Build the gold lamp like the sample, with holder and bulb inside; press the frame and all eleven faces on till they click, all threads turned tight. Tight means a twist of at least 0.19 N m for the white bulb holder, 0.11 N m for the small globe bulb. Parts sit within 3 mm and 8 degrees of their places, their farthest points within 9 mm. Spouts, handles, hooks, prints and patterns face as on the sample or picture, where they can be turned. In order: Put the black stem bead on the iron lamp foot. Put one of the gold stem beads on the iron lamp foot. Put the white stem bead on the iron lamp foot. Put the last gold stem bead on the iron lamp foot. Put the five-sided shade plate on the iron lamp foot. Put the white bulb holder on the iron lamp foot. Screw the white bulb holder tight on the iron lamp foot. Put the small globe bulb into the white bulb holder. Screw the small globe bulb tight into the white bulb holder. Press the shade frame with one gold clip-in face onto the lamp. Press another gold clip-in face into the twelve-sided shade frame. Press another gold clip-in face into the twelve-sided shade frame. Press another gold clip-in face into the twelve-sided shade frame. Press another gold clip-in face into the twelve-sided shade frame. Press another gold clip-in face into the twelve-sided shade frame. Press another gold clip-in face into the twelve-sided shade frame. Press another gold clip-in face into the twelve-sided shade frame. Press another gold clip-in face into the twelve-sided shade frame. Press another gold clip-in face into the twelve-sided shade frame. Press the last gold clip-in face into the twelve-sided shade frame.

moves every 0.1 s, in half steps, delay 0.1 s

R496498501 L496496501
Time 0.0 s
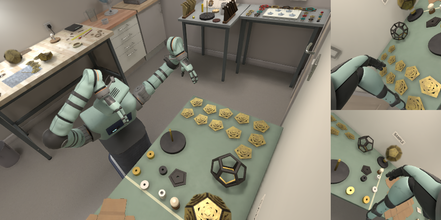C546 R426648390500600500565500424081t513490603i518589604m503590605e364636360 L508665465500600500435500576081t513510603i518411604m503410605e485677529

Lt500501500i500498500
Lt500507497i500492496m500495498
R498496499 Lt500513493i500486493m500489494
Lt499517489i500482487m500483488
Lt499514489i500485489m500487490
Lt499509492i500491492m500491493
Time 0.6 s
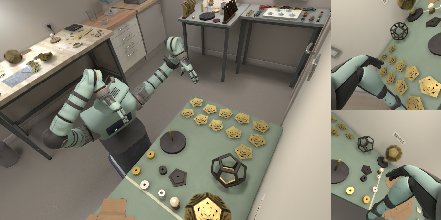C546 R426648390500600500565500424081t513490603i518589604m503590605e364636360 L508665465500600500435500576081t513522597i518399599m503401600e485677529

Li500495495m500494495
hold
Lt501501499
Rm500499500
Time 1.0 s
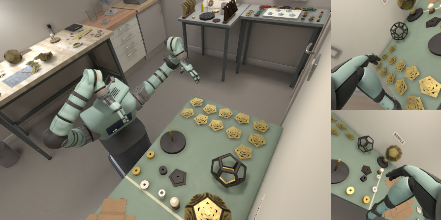C546 R426648390500600500565500424081t513490603i518589604m503590605e364636360 L508665465500600500435500576081t512531590i518390590m503390591e485677529

Ri498500500m500484499
Ri496500500m500463488
Ri496500500m501453468
Ri497500500m502464463
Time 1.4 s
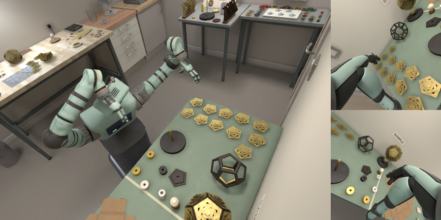C546 R426648390500600500565500424074t513490603i515589604m503563600e364636360 L508665465500600500435500576081t512531589i518390589m503390591e485677529

Rm501483472
hold
Rm500498494
Rm500500496
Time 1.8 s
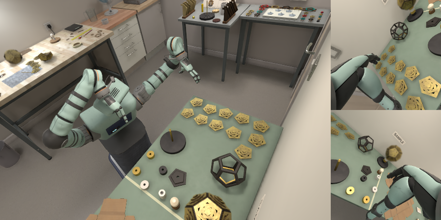C546 R426648390500600500565500424061t513490603i513589604m505536566e364636360 L508665465500600500435500576081t512531589i518390589m503390591e485677529

R495492503 L496490501
R493480504e480474511 L495478503e500484500
R492466506499500498500e468452518 L494466505499500498500e494468507
R490454507e470442518 L490454507e490454512
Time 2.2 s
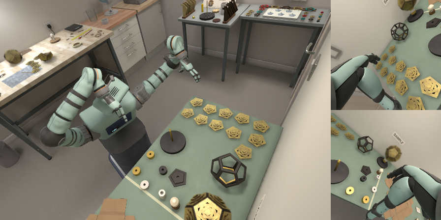C546 R426645390500600500565500424061t513489603i513589604m505537562e362634362 L508662465500600500435500576081t512531589i518390589m503390591e485676529

R492450506e474440519 L490446505e492446506
R496442501500500500500e474438524 L496440501e496440501
R499450498e480444517 L499448498500500500500e492444506
R499456498e483448514 L499454498e489446509
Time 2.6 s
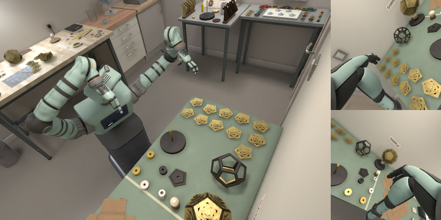C546 R424633392500600499565499424061t513489603i513589604m505537562e354620368 L507650466501600499435501576081t512531589i518390589m503390591e483664531

R499456498e486450513 L496456499e489448509
R496458499e488452511 L496456501e488448511
R496458501e488454511 L498456501e488448511
R498462499e491456510 L498460499e489450509
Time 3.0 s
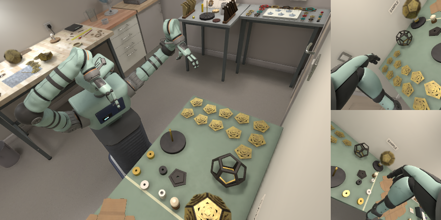C546 R425624392500600499565499424061t513489603i513589604m505537562e350608371 L507641466501600499435501576081t512531589i518390589m503390591e481652533

R499464498e491458508 L499462498e491452510
R499462498e491456510 L499462498e489450509
R499460498e492456512 L496458499e490450507
R498460499e493458510 L496460499e492452506
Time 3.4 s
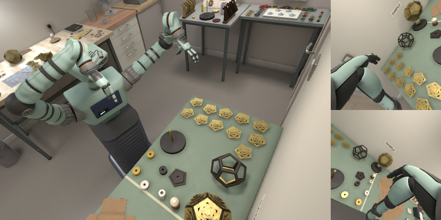C546 R425615391500600499565499424061t513489603i513589604m505537562e348597374 L507633466500600499435501576081t512531589i518390589m503390591e478641535

R499462498e493458510 L498462499e492450506
R499464496e493456510 L499462498500500500500e490448505
R499468496502500501500e493458508 L499468498e490450507
R499478496e496466505 L499476498500500500500e491460508
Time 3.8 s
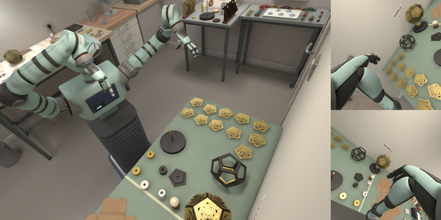C546 R425607391500600499565499424061t513489603i513589604m505537562e346588376 L508625465500600500435500576081t512531589i518390589m503390591e476630537

R499492498e499482502 L501490498502500501500e497478503
R499498498
L499496498
hold
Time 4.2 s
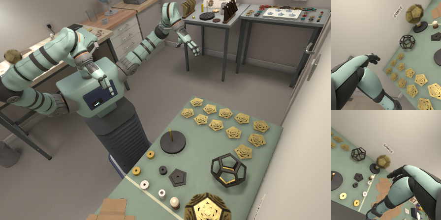C546 R426606390500600500566500424061t513489603i513589604m505537562e345583377 L508624465500600501435499576081t512531589i518390589m503390591e475624538

hold
hold
B501495502
B502486506
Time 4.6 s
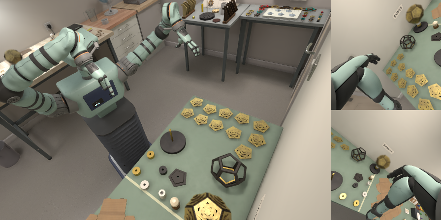C546 R426606390500600500566500424061t513489603i513589604m505537562e345583377 L508624465500600500435500576081t512531589i518390589m503390591e475624538

B504475510
B507464515
B509455519
B510448522
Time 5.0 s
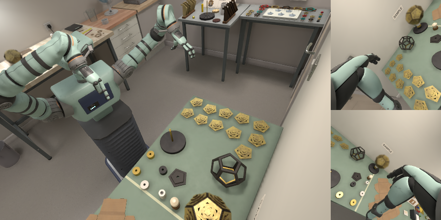C546 R421606383500600500568500427061t513489603i513589604m505537562e340583368 L500624460500600500432500573081t512531589i518390589m503390591e466624532

B511442524
B512438525
B512437525
B512439525
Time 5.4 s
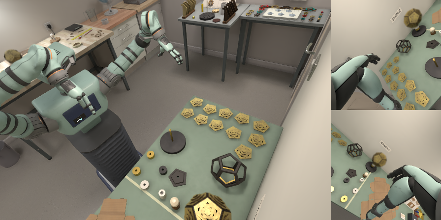C546 R411606366500600500574500432061t513489603i513589604m505537562e333583346 L484624449500600500427500568081t512531589i518390589m503390591e446624519

B511442524
B510447522
B508454519
B507463516
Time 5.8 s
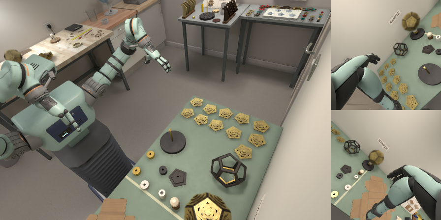C546 R402606348500600500578500438061t513489603i513589604m505537562e326583324 L469623437500600501422500562081t512531589i518390589m503390591e426624505

B505473512
B503484507
hold
hold
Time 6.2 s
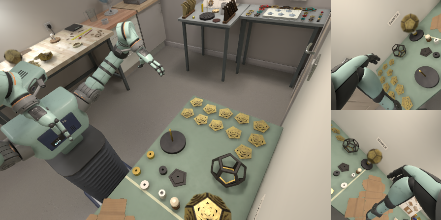C546 R399606341500600501580500440061t513489603i513589604m505537562e324583312 L464623431500600501420500560081t512531589i518390589m503390591e416624497

hold
hold
hold
hold
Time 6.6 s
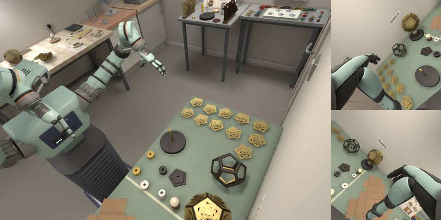C546 R400606343500600500580500440061t513489603i513589604m505537562e324583312 L465624434500600500420500560081t512531589i518390589m503390591e416624497

hold
hold
hold
hold
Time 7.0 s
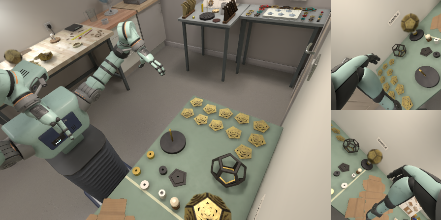C546 R400606342500600500580500440061t513489603i513589604m505537562e323583312 L464624433500600500420500560081t512531589i518390589m503390591e416624497

L499504504500494500500
R495498496 L507518510500484500500
L519536520499472502500
L526554526497462503500e504536514
